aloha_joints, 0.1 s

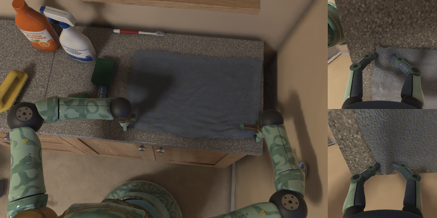R joints 108 73 -125 84 96 -69 9, 382 -410 12, 1 -1 -100, 100 1 1, 17, tips 0 -8 96, 0 19 96. L joints 97 22 -110 101 -92 71 80, 377 19 12, 0 0 -100, 100 2 0, 20, tips 0 19 96, 0 -12 97. Torso joints 369. Camera 127 -135 1062, 28 3 -96, 10 -100 -1
[1.699, 0.385, -1.917, 1.765, -1.598, 1.240, 1.394, 0.24, 0.000, 0.019, 0.096, 0.000, -0.012, 0.097, 1.886, 1.268, -2.174, 1.474, 1.675, -1.196, 0.152, 0.20, 0.000, -0.008, 0.096, 0.000, 0.019, 0.096, 0.369]

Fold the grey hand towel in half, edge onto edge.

[1.693, 0.383, -1.919, 1.759, -1.596, 1.239, 1.389, 0.19, 0.000, 0.020, 0.097, 0.000, -0.007, 0.097, 1.882, 1.265, -2.176, 1.469, 1.677, -1.194, 0.150, 0.17, 0.000, -0.004, 0.096, 0.000, 0.020, 0.096, 0.368]
